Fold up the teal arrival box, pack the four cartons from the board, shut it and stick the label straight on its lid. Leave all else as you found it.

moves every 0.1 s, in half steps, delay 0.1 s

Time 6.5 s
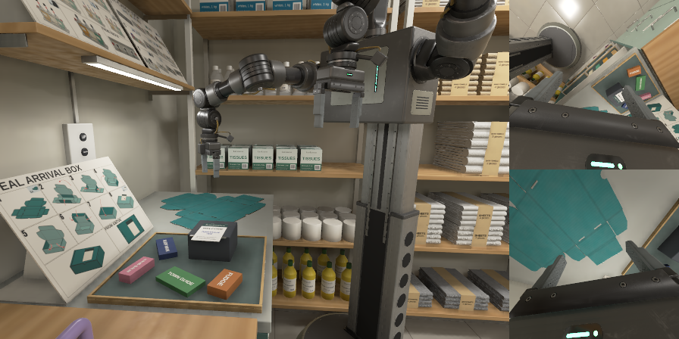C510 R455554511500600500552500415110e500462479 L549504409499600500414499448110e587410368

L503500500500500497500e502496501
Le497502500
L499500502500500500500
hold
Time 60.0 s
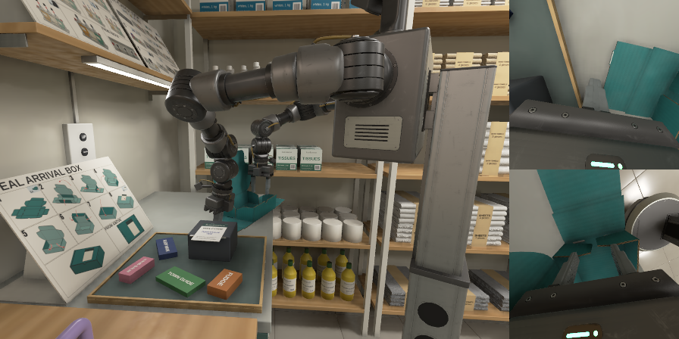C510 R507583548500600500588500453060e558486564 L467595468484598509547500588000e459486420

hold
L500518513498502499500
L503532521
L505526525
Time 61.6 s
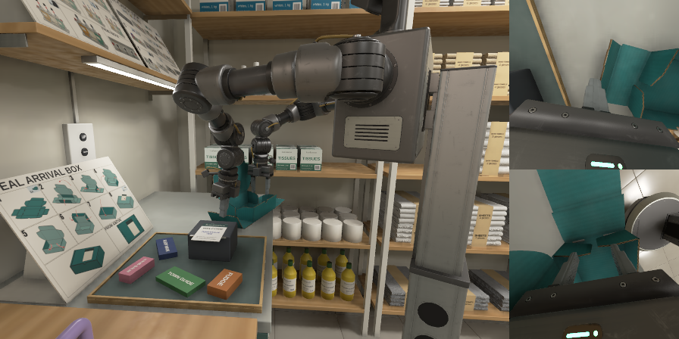C510 R507583547499600500588500453060e558486564 L472585479486598511548497588000e461481427

L516514540530500483500e482526453
R506528505500500497500 L511520530530500483500e481528448
L508526522524500487500e488538456
L502538510514500493500e494542469
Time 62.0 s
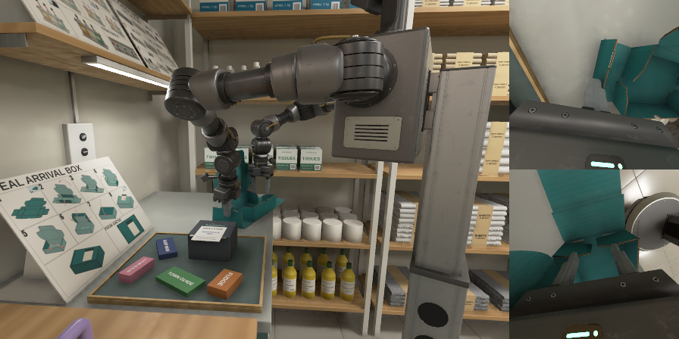C510 R507583547499600500588500453060e558486564 L475588485497595529547475585000e458485419

L497548503e502538488
L494548500495500503500
L496540502488500505500
L501526508491500505500
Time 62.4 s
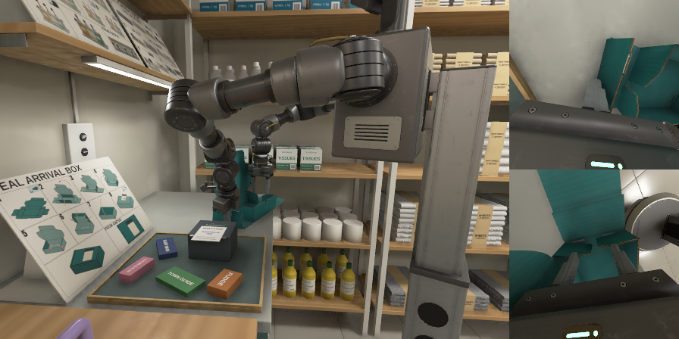C510 R507583547500600500588500453060e558486564 L475596484497595531547474585000e458492416

L506512515496500502500
L506498515
L506486515
R506528505 L507476519
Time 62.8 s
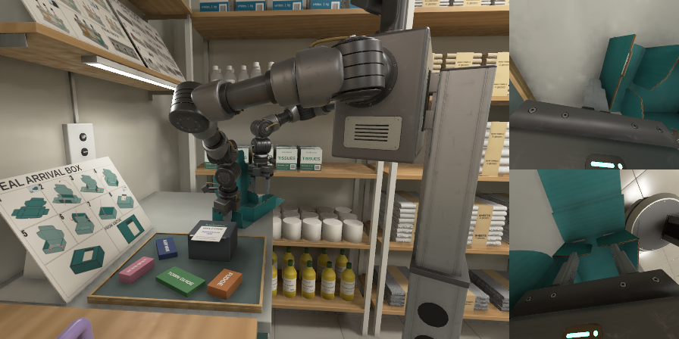C510 R507583547500600500588500453060e558486564 L475597485495596527547478586000e460493420

L509470523
L512468529
L514468533
L519468540
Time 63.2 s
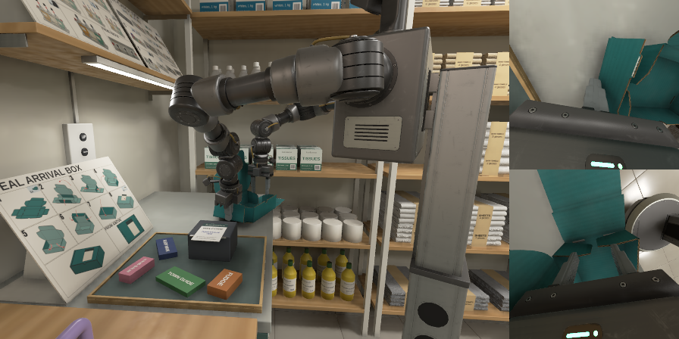C510 R507583547500600500588500453060e558486564 L476590486495596527547479586000e460489421

L519472542505500497500
L516486534
L507500519
hold
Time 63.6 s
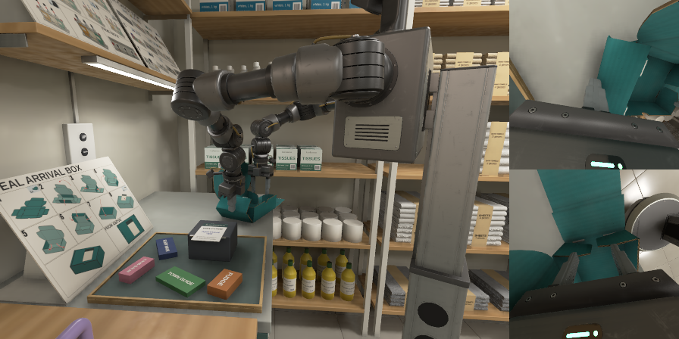C510 R507583547500600500588500453060e558486564 L478584491495596529546476585000e460485424

hold
L501502514506500500520
L502494520513498500540
L499490523518496500540
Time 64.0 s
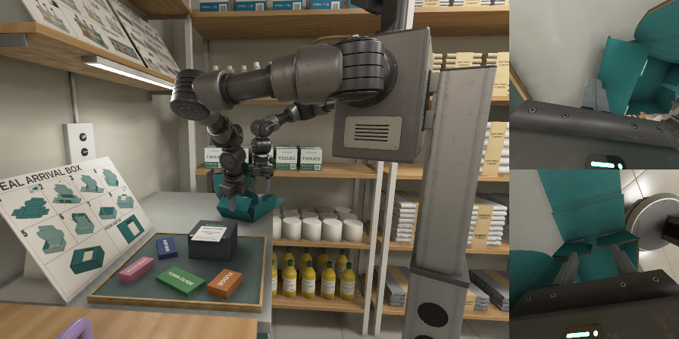C510 R507583547500600500588500453060e558486564 L479584492496595532546474585007e460485423

L492492519517496501540
R506528505 L489492522512496505530
L491490526506496505500
L499494536504496508500
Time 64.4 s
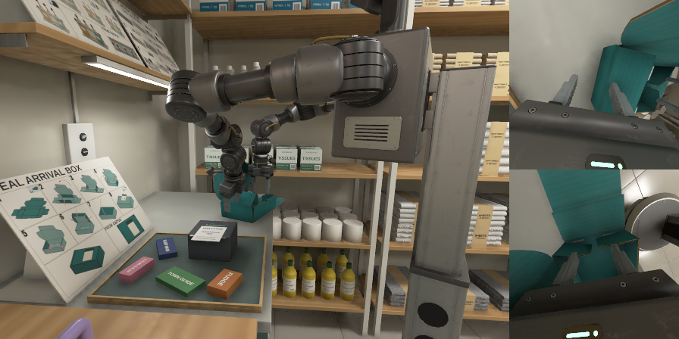C510 R507583548500600500588500453060e558486564 L478581496493591541545466582059e458487419

R506528505 L504502542504496508500e516500537
L509512549504496508500e519508542
L507520548504496508500e522516542
L507526545501498508500
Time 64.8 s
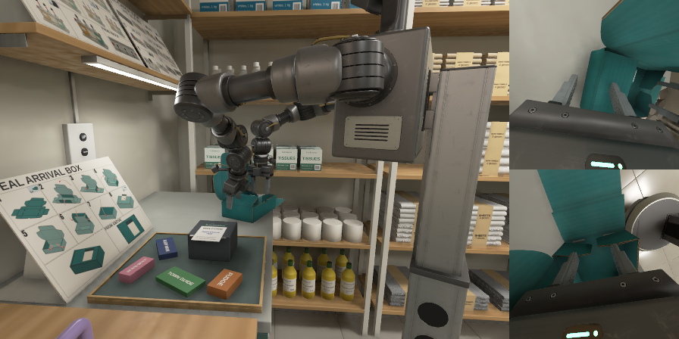C510 R507583548500600500588500453060e558486564 L480581504487589544545466583059e461487426

L505530538495498512488
L498528527489496517500
L490524515482496521480
L485522508479496525500
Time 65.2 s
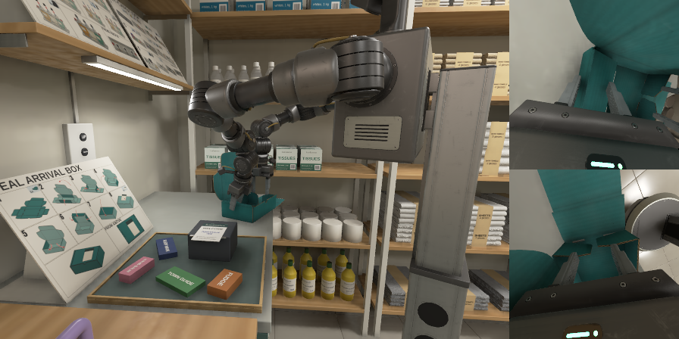C510 R507583548499600500588500453060e558486564 L480586509477589539546474585043e468490436

L486520507481498526490
L487520503481498529500
L488518505484498528490
L487520503494498523500
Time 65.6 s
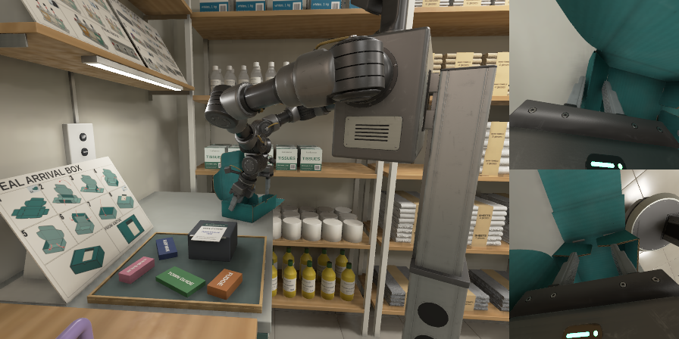C510 R507583548500600500588500453060e558486564 L478589509459587527548496588027e477491448

L489520501503500518490
L488524495505500509500
L488528493502500504490
R506528505 L490524494499500502491
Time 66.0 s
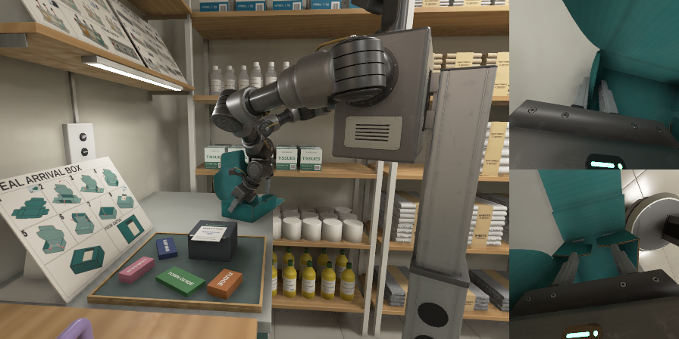C510 R507583548499600500588500453060e558486564 L477591508450582528548499588016e482494452

R505528504 L490518497497500500485
hold
hold
hold
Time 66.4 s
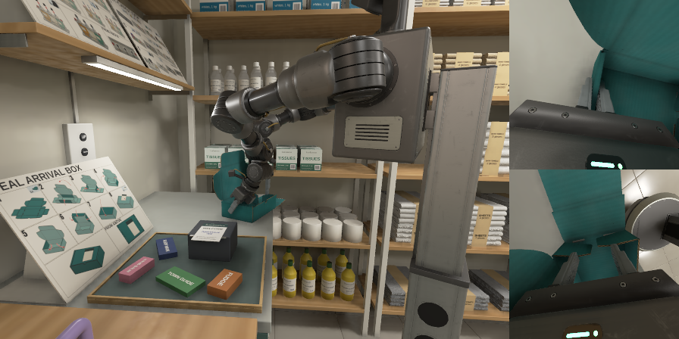C510 R507583548499600500588500453060e558486564 L476592508449581528548500587009e481495451

hold
hold
hold
L494514500498498499505
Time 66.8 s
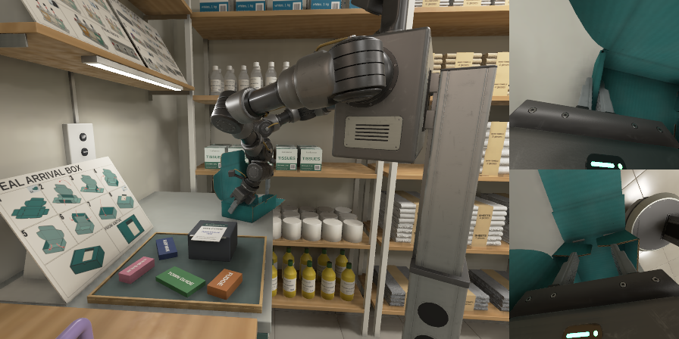C510 R507583548499600500588500453060e558486564 L476592508449581528549500587008e481495451

L494518500
L494526500
L494534500
L494538500
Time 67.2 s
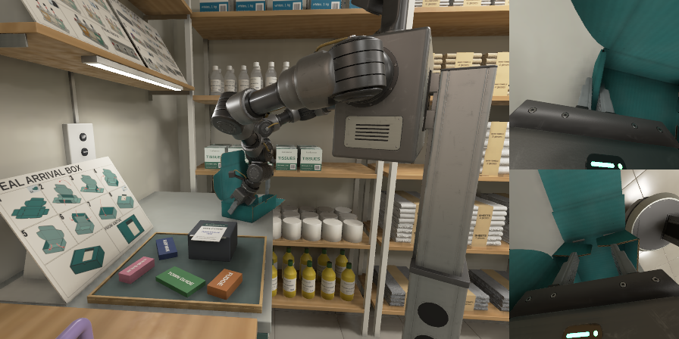C510 R507583548499600500588500453060e558486564 L476593508448581528548500588009e481496451

L494542500
R505528504 L494544500e505534494
L493544502499498502505e506542492
R506528505 L493540502
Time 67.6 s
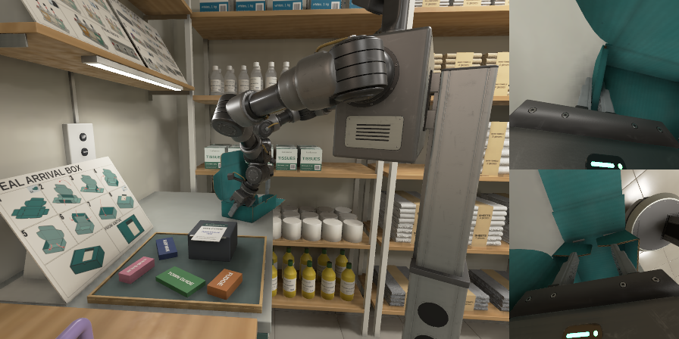C510 R507583548499600500588501453060e558486563 L477595508452584527548500587010e481498451

L492538504
hold
L489534504505498509500
hold
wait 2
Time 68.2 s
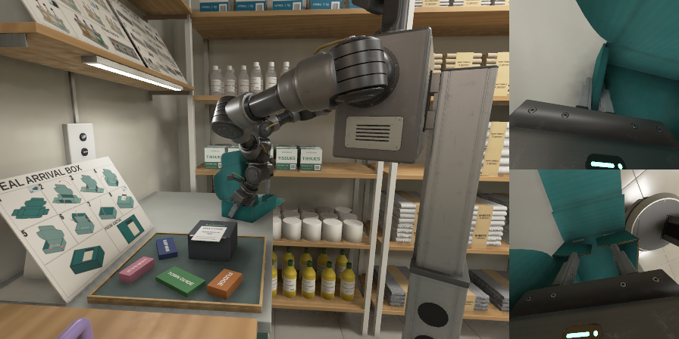C510 R507583548500600500588500453059e558486564 L477596507453585526548500588009e481499450

hold
R506502505500500497511 L491524505
R506478508 L491516505
R508456522 L490508502
R512448536500496500460 L488502498505496509500
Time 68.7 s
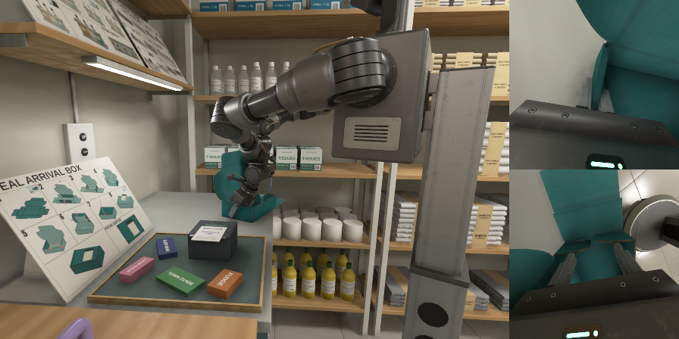C510 R508580549501600500588499453070e559485564 L477596507453585526549500587009e480499450

R496470530500468503460 L483500480505492509500
R473496519500436506460 L477504452504486508500
R458512509504420508460e479488485 L466508414502478504500
R455512507505420509460 L456508382500472503500
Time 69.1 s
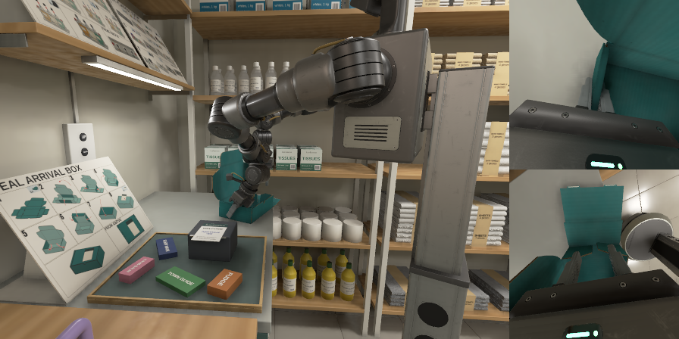C510 R506575554498600500598502481043e561479567 L474595502449583523542500591009e479499448

R457512508505420509465 L453508366499468504500
R460512508508418509500 L456508372500468506500e465512445
R460512511511418509500 L466508401500474506500e474504460
R460512511511420509500 L475508430498482506500e489500483
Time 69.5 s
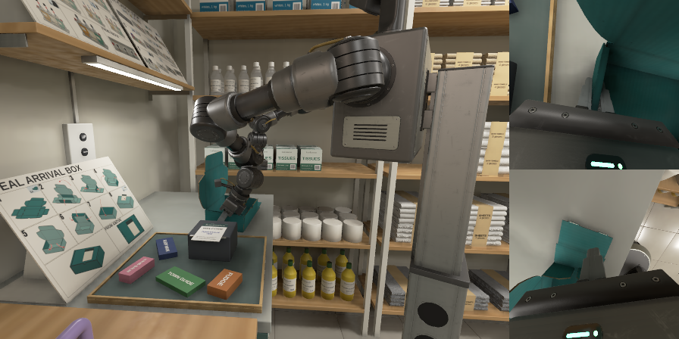C510 R497578556491600501591508540000e556477563 L466595476446583512520499598009e469500435

R460516511511420509500 L485510462e499496502
R461522509512420507500e483514483 L491512482499498504500e504496508
R469542506513420506500e486540486 L494516492
R479564503513424503500e489554483 L495520493
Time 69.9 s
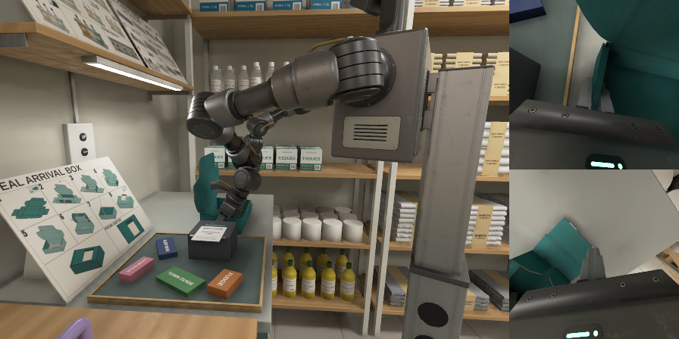C510 R489581558484599502554507584000e552478559 L464595470446584508514499599009e467498433

R487570503513438500500e490560481 L495520493
R493560502508456499500e493552484
R496534502504476501500
R500514500
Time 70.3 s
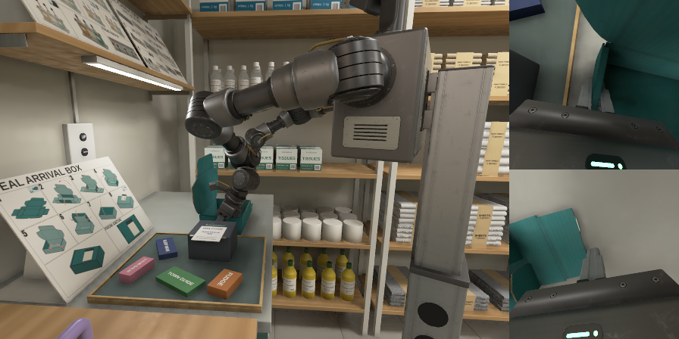C510 R487594559483599503516500599000e550489555 L464596470447585508514499599009e467497432

hold
hold
hold
hold
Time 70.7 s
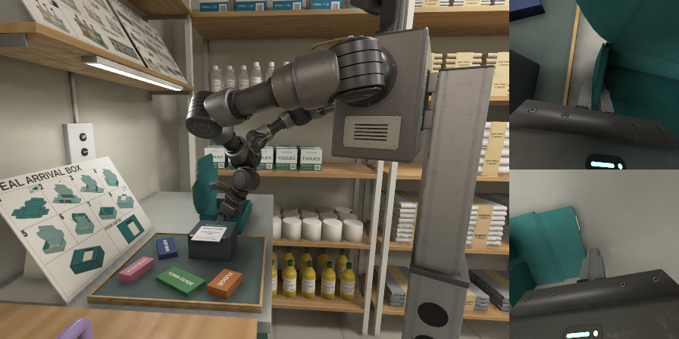C510 R487595558482598503514500599000e550490555 L464596470447585508514499599009e467497432

hold
R498500499
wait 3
R490518494
R482530490
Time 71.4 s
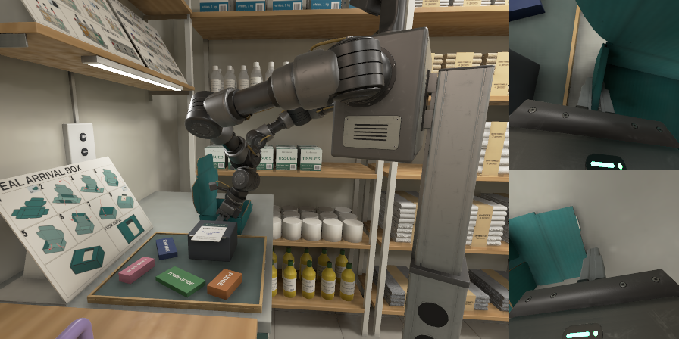C510 R487595558482598503515500599000e550490555 L464596470447585508514499599009e467497432

R484526484500502497500
R490508484
R496496486500500500500
R496484486
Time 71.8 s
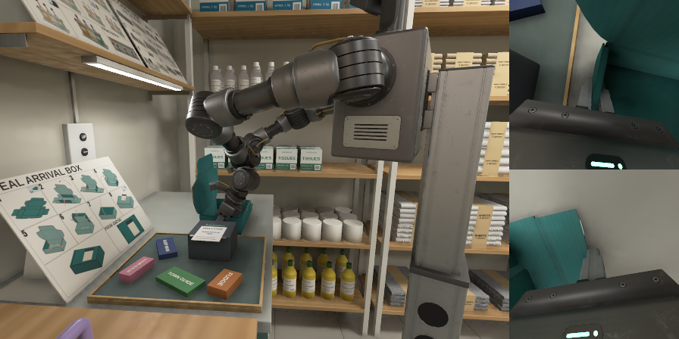C510 R485598556484599504516499599000e547494550 L464596470447585508514500599009e467497432

R496474483
R494470479
R494468476
R495468472
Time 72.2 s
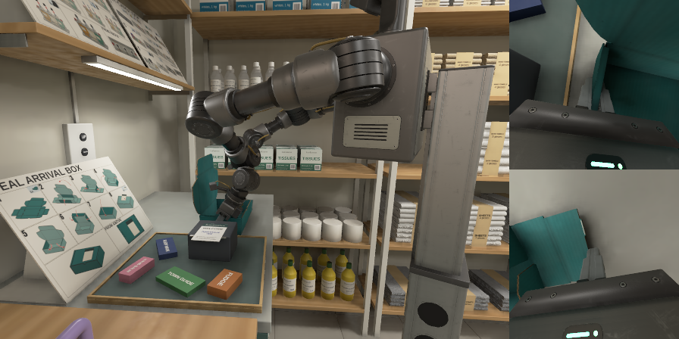C510 R484593555483598504515499599000e547490552 L464596470447585507514500599009e467497432

R493472468
R493474465
R491480461489500501500
R491488458482500503500
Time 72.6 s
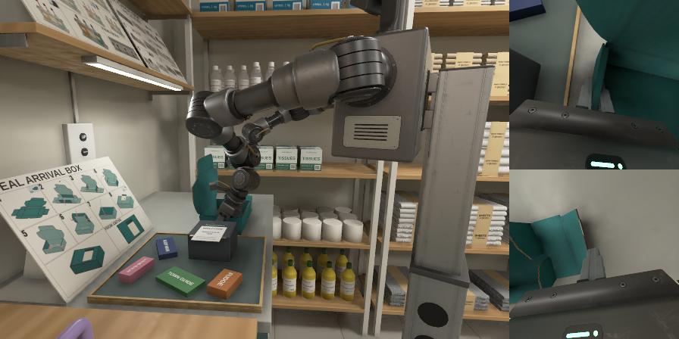C510 R484586550483598503515499599000e547485553 L464596470447585508514500599009e467497432

R492502457471500504500
R492514460465498504500
R494522469466500506500
R495528478473500504500
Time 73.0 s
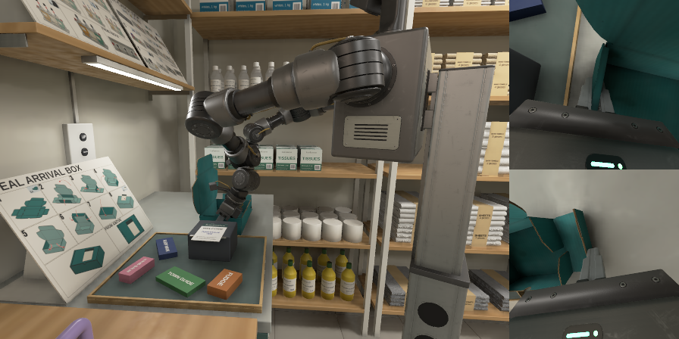C510 R482586542480597483515520597000e549487555 L464596470447585508514500599009e467497432

R498538493485500503500 L495516496
R499546502
R500548506506500500500
R500540503513500497500
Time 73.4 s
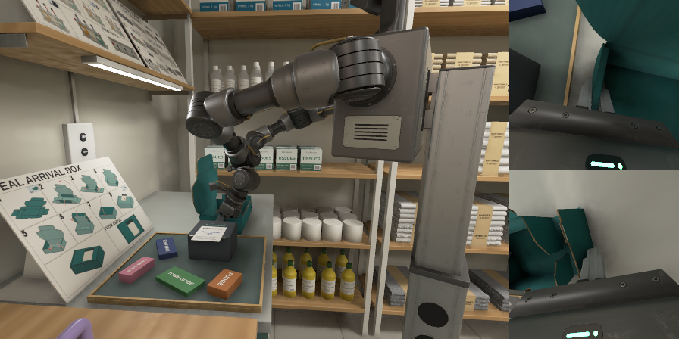C510 R482594541479594475515528595000e551494555 L464596470447585508514500599009e467497432

R498524493510500498500
R494510485506500500500
R494496485
R496488486
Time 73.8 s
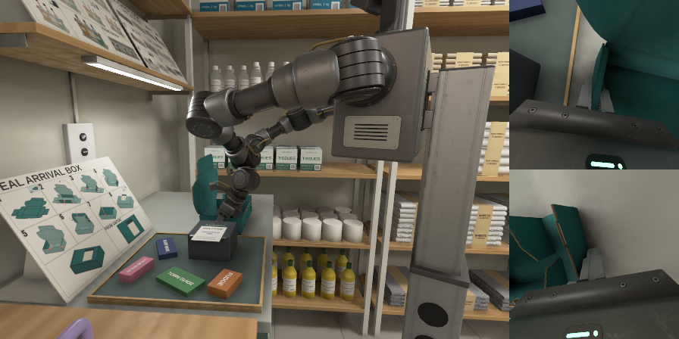C510 R482597541479596482515522596000e549496553 L464596470447585508514500599009e467497432

R496478483
R494472479
R493468474
R493468468
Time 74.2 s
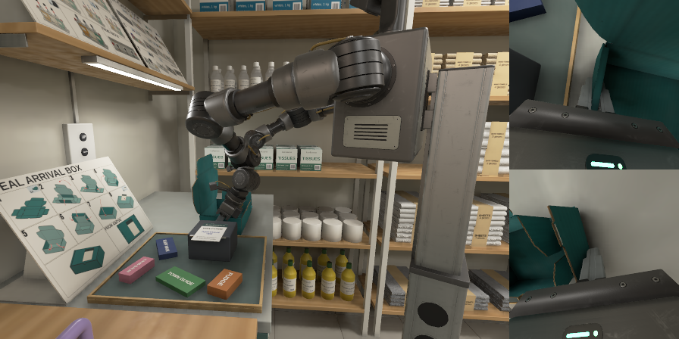C510 R482592540479596482515521597000e550493554 L464596470447585507514500599009e467497432

R492468460494498500500
R492472457
R493486465494498500500
R494500479
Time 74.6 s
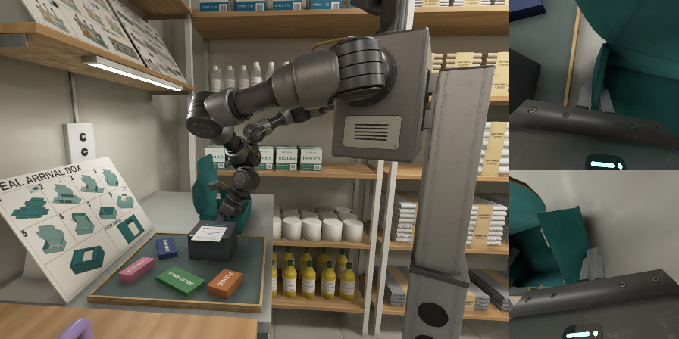C510 R481585534479596481515523596000e550488555 L464596470447585507514500599009e467497432

hold
hold
R495502488492500504520
R493494481488502508540
